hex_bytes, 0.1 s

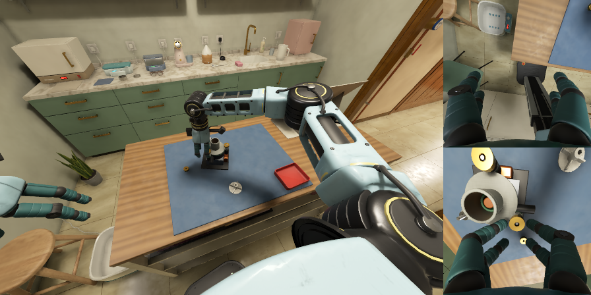R -77 468 422, 0 100 1, 4 1 -100, 28, tips 18 -22 131, 19 22 131, -19 22 131, -19 -22 131. L -329 290 82, 0 100 0, 88 0 47, 112, tips 19 66 131, 19 -66 131, -19 -66 131, -19 66 131. Base. Head -28 47. Camera 585, 0 73 69, 100 0 0

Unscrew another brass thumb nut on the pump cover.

800800800800800800C268008208008007E78008007E380180081E807800800800800800800000800800800800800800800800800800800800800800800800800
